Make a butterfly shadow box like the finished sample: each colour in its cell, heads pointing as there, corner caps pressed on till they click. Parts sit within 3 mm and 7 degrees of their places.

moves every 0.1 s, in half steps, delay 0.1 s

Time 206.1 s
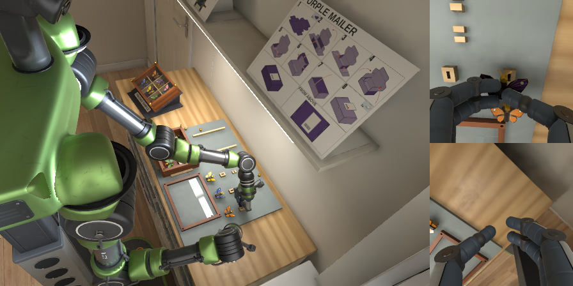C549 R536757345500600501466501406014t500484646i512515647m488515647e448725317 L558783411499600503534504406001t500509629i512491630m488491630e470704421

L428460571500582500500
L424462576500588500500
L423466578503588495500
L423470578506584487500
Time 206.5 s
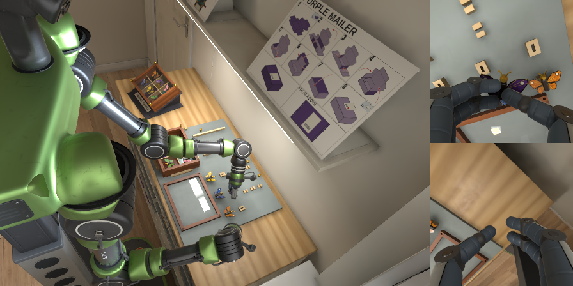C549 R536757345500600501466501406014t500484646i512515647m488515647e448725317 L547777422502600504488504401001t500509629i512491630m488491630e464708425

L425476574514574471500
L425480570523564455500
L425482565530562450500
L425482565537564454500
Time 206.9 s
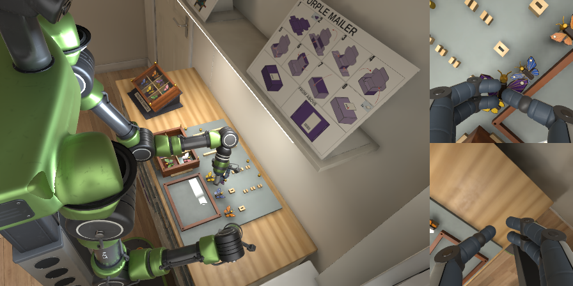C549 R536757345500600501466501406014t500484646i512515647m488515647e448725317 L535773435522597508450518415001t500509629i512491630m488491630e450716427

L428484562541568463500
L434486561545572473500
L440488557546574485500
L443488554547576497500
